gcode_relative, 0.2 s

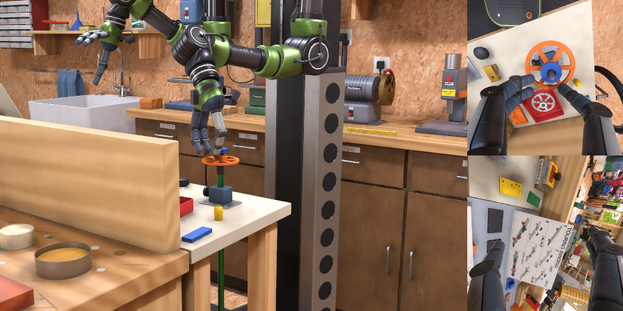R 499 -231 307, 71 34 -62, 44 47 76, 126, tips 0 -75 146, 12 74 147, -12 74 147. L 448 283 132, -1 0 -100, 8 100 0, 36, tips 0 29 146, 12 -24 147, -12 -25 147. Base. Camera 1148 1291 380, -59 -78 -21, -80 61 0

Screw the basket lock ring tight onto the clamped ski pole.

T1 G91 G1 X0.8 Y-0.6 Z-0.5 A0.0 B0.1 C0.0 S126.1
T2 G91 G1 X-23.4 Y18.1 Z-0.3 A0.0 B0.1 C0.0 S32.6
T2 M100 (thumb) 0.0 -0.9 0.1
M100 (base) 0.6 -0.4 -0.1
